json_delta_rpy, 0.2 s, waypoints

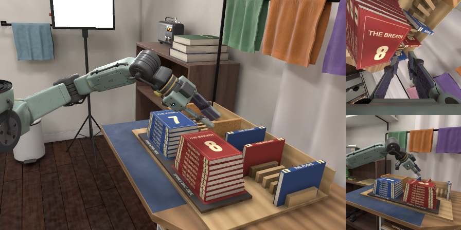R 797 -93 210, 72 -35 -60, 68 51 52, 23. Base. Camera 339 -748 526, 42 83 -36, 90 -43 5

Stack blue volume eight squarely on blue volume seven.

{"arm": {"position": {"x": 24.9, "y": 7.4, "z": 1.0}, "rotation": {"roll": -3.2, "pitch": 3.5, "yaw": 8.4}}, "base": {"forward": 0.0, "left": 0.1, "turn_left": 0.0}}
